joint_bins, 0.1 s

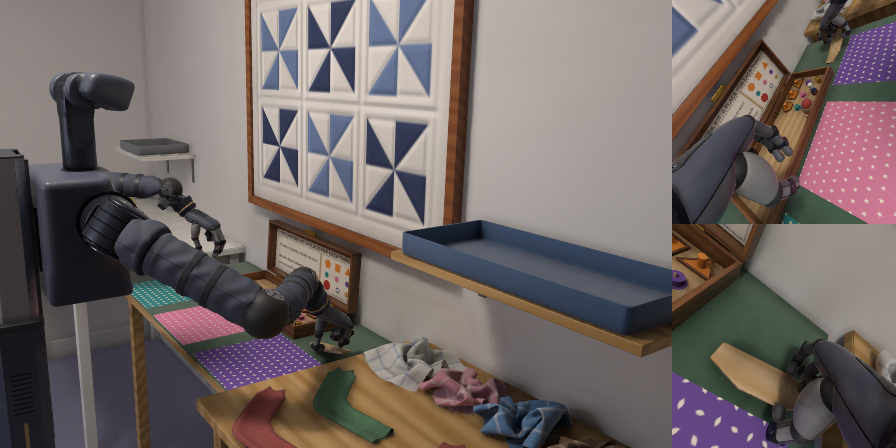R joints 54 43 -73 97 36 -65 59, 580 -194 24, -7 1 -100, 100 -1 -7, 26, tips 16 19 107, 17 75 108, 6 45 62, -11 43 56, -22 42 51. L joints 44 87 -51 121 91 -44 -10, 451 310 174, 5 -5 -100, -76 65 -7, 26, tips 15 -27 125, 23 -67 125, 7 -67 125, -10 -40 66, -21 -39 60. Torso joints 630. Base. Camera -215 -1473 705, 52 82 -23, 85 -53 1

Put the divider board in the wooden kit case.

129 126 129 125 133 124 128 28 128 128 128 128 128 128 128 128 128 128 128 128 128 128 128 127 122 127 134 109 131 150 69 128 128 128 128 128 128 128 128 128 128 128 128 128 128 128 128 128 128 128
